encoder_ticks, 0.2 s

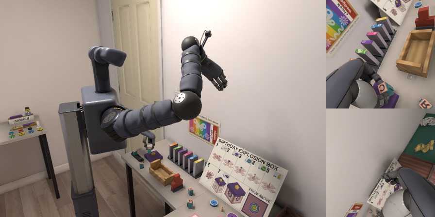R joints 123 47 -77 100 -93 97 -50, 540 -178 667, 41 61 -68, 54 -76 -36, 96, tips 15 -12 123, 21 106 124, 4 106 125, -13 107 122, -28 104 102. L joints 0 75 -45 134 22 -40 48, 326 228 121, -5 -8 -100, -90 43 1, 8, tips 15 -30 124, 16 -62 125, 7 -45 63, -10 -42 56, -22 -42 51. Torso joints 828. Camera -42 -1082 919, 32 88 -35, 94 -35 -2
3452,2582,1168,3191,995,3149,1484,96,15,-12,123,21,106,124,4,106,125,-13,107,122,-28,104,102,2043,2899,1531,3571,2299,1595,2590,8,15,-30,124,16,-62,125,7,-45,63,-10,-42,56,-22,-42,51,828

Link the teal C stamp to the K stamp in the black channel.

3452,2582,1168,3191,995,3149,1484,96,15,-12,123,21,106,124,4,106,125,-13,107,122,-28,104,102,1927,2944,1583,3589,2149,1594,2789,0,16,-47,119,18,-46,120,7,-45,63,-10,-42,56,-22,-42,51,828
